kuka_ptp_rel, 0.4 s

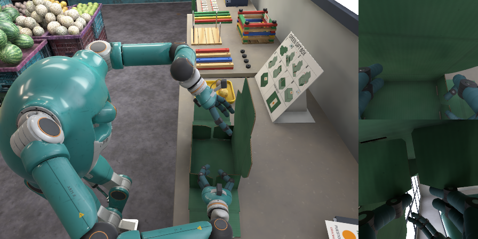R joints 65 55 -43 69 -30 70 2, 558 -124 90, -5 99 -15, -99 -3 13, 26, tips 0 -17 142, 12 24 146, -12 28 147. L joints 106 38 -57 103 -130 94 -9, 593 -15 225, 66 -10 -75, -3 -99 11, 101, tips 0 60 145, 12 -59 146, -12 -58 147. Torso joints 404. Base. Camera 535 -711 790, -12 77 -63, 99 12 -4

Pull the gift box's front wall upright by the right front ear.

R: PTP_REL {A1 0.01, A2 -0.03, A3 0.00, A4 -0.11, A5 0.02, A6 0.08, A7 -0.04}
R: GRIP(39.4)
L: PTP_REL {A1 1.71, A2 -3.85, A3 -1.11, A4 -15.60, A5 -0.93, A6 -8.38, A7 -8.21}
L: GRIP(102.6)
